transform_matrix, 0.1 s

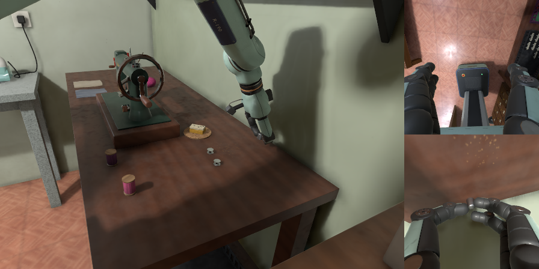R 175 -959 55, -3 -41 -91, 89 -42 16, 6, tips 0 -17 159, 15 13 160, -15 9 159. L 577 -11 213, 0 0 -100, 0 -100 0, 152, tips 0 92 177, 15 -91 178, -15 -91 178. Camera -286 -374 426, 71 -53 -46, -59 -81 3
right matrix: 0.453 0.891 -0.028 0.175 0.809 -0.424 -0.407 -0.959 -0.374 0.162 -0.913 0.055; gripper: 0.006; thumb: 0.000 -0.017 0.159; index: 0.015 0.013 0.160; middle: -0.015 0.009 0.159
left matrix: 1.000 0.001 0.001 0.577 0.001 -1.000 0.000 -0.011 0.001 0.000 -1.000 0.213; gripper: 0.152; thumb: 0.000 0.092 0.177; index: 0.015 -0.091 0.178; middle: -0.015 -0.091 0.178

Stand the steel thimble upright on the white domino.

right matrix: 0.393 0.920 -0.001 0.225 0.843 -0.360 -0.399 -0.939 -0.368 0.156 -0.917 0.064; gripper: 0.002; thumb: 0.000 -0.015 0.157; index: 0.015 0.011 0.159; middle: -0.015 0.010 0.159
